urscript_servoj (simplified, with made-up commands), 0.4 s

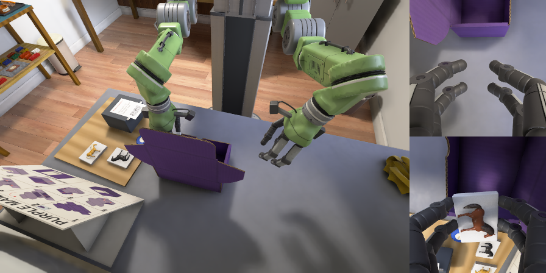R joints -14 11 79 13 46 -129 49, 575 -79 117, 0 0 -100, 98 19 -1, 57, tips 18 -39 146, 18 34 146, -18 36 146, -18 -36 147. L joints 15 -1 84 29 79 -138 48, 567 220 169, 14 -40 -91, -99 -4 -14, 30, tips 18 23 146, 18 -23 146, -18 -23 146, -18 23 146. Torso joints 661. Base. Camera 896 163 645, -55 -21 -81, -30 95 -4
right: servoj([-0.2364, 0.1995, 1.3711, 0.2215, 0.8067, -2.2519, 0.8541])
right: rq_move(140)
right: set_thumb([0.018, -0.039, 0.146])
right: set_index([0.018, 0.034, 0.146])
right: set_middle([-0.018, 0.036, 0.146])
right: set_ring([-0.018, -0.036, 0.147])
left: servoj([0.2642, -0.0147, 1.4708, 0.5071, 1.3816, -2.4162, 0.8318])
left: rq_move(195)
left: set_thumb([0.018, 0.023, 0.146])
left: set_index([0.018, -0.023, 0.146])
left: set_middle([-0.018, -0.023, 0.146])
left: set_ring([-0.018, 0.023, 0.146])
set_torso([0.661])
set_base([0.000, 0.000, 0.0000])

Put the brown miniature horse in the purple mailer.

right: servoj([-0.4367, 0.4405, 1.1587, 0.1122, 0.7326, -2.1169, 1.1012])
right: rq_move(170)
right: set_thumb([0.018, -0.034, 0.146])
right: set_index([0.018, 0.021, 0.144])
right: set_middle([-0.018, 0.022, 0.144])
right: set_ring([-0.018, -0.020, 0.144])
left: servoj([0.2643, -0.0135, 1.4701, 0.5060, 1.3827, -2.4159, 0.8318])
left: set_thumb([0.018, 0.023, 0.147])
left: set_index([0.018, -0.023, 0.147])
left: set_ring([-0.018, 0.024, 0.146])
set_base([0.000, 0.000, 0.0001])
